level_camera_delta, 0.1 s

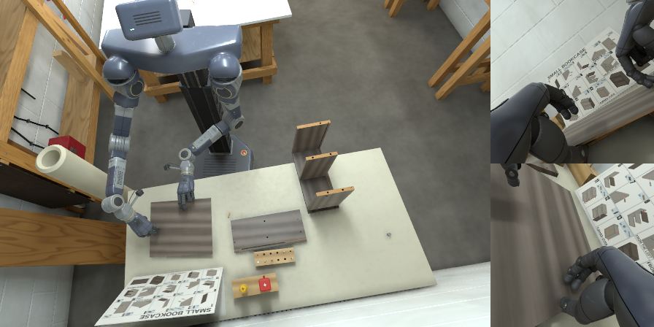R -539 1201 204, 0 100 -1, 75 0 -66, 18, tips 15 31 124, 24 66 126, 6 62 125, -10 40 66, -22 39 59. L -380 1172 303, 4 68 -73, -4 74 68, 46, tips 15 -16 125, 23 -76 125, 6 -76 126, -10 -40 66, -21 -39 60. Base. Camera 2031, -7 91 40, 100 8 0

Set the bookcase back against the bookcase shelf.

R499470500500500500499t500500500i500498500m500500499r500500500l500500500 L501470491505500501497t501497500i500500500r500500500l500500500 B500500500
